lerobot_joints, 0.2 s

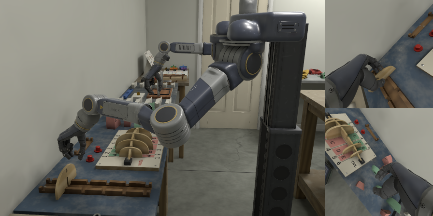R joints 89 86 -88 89 94 -71 -21, 413 -458 202, -24 -8 -97, 91 33 -26, 27, tips 15 26 125, 23 68 126, 7 68 126, -10 40 66, -21 39 60. L joints 36 61 -78 69 48 -54 19, 640 168 97, 0 -1 -100, -97 25 -1, 26, tips 15 -26 124, 23 -67 125, 7 -67 125, -10 -40 66, -21 -39 59. Torso joints 681. Base. Camera 238 1115 553, 8 -96 -27, -100 -9 -1
{"right_j1.pos": 89.5, "right_j2.pos": 85.8, "right_j3.pos": -87.8, "right_j4.pos": 89.3, "right_j5.pos": 93.8, "right_j6.pos": -71.4, "right_j7.pos": -21.3, "right_grip.pos": 28, "right_thumb_x.pos": 14.8, "right_thumb_y.pos": 25.6, "right_thumb_z.pos": 124.6, "right_index_x.pos": 23.1, "right_index_y.pos": 67.6, "right_index_z.pos": 125.8, "right_middle_x.pos": 6.7, "right_middle_y.pos": 67.8, "right_middle_z.pos": 125.8, "right_ring_x.pos": -9.8, "right_ring_y.pos": 40.4, "right_ring_z.pos": 65.9, "right_little_x.pos": -21.1, "right_little_y.pos": 39.2, "right_little_z.pos": 59.7, "left_j1.pos": 36.1, "left_j2.pos": 61.2, "left_j3.pos": -78.0, "left_j4.pos": 69.2, "left_j5.pos": 48.2, "left_j6.pos": -53.7, "left_j7.pos": 19.1, "left_grip.pos": 27, "left_thumb_x.pos": 15.4, "left_thumb_y.pos": -26.2, "left_thumb_z.pos": 124.2, "left_index_x.pos": 23.3, "left_index_y.pos": -66.9, "left_index_z.pos": 125.0, "left_middle_x.pos": 6.6, "left_middle_y.pos": -67.1, "left_middle_z.pos": 125.2, "left_ring_x.pos": -9.6, "left_ring_y.pos": -39.8, "left_ring_z.pos": 66.1, "left_little_x.pos": -20.9, "left_little_y.pos": -39.4, "left_little_z.pos": 59.4, "t1.pos": 680.6, "forward.pos": 0.0, "left.pos": 0.0, "turn_left.pos": 0.0}

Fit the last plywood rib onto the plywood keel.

{"right_j1.pos": 89.5, "right_j2.pos": 85.9, "right_j3.pos": -87.7, "right_j4.pos": 89.3, "right_j5.pos": 93.9, "right_j6.pos": -71.5, "right_j7.pos": -21.3, "right_grip.pos": 28, "right_thumb_x.pos": 14.4, "right_thumb_y.pos": 26.4, "right_thumb_z.pos": 124.7, "right_index_x.pos": 23.0, "right_index_y.pos": 67.7, "right_index_z.pos": 125.8, "right_middle_x.pos": 6.7, "right_middle_y.pos": 67.8, "right_middle_z.pos": 125.8, "right_ring_x.pos": -9.8, "right_ring_y.pos": 40.4, "right_ring_z.pos": 65.8, "right_little_x.pos": -20.8, "right_little_y.pos": 39.3, "right_little_z.pos": 59.7, "left_j1.pos": 35.6, "left_j2.pos": 62.1, "left_j3.pos": -76.8, "left_j4.pos": 64.4, "left_j5.pos": 43.3, "left_j6.pos": -54.9, "left_j7.pos": 27.4, "left_grip.pos": 27, "left_thumb_x.pos": 15.5, "left_thumb_y.pos": -25.6, "left_thumb_z.pos": 124.7, "left_index_x.pos": 23.3, "left_index_y.pos": -67.0, "left_index_z.pos": 124.9, "left_middle_x.pos": 6.5, "left_middle_y.pos": -68.0, "left_middle_z.pos": 125.2, "left_ring_x.pos": -9.7, "left_ring_y.pos": -39.7, "left_ring_z.pos": 66.1, "left_little_x.pos": -20.7, "left_little_y.pos": -39.4, "left_little_z.pos": 59.4, "t1.pos": 679.1, "forward.pos": -0.2, "left.pos": 0.0, "turn_left.pos": 0.0}
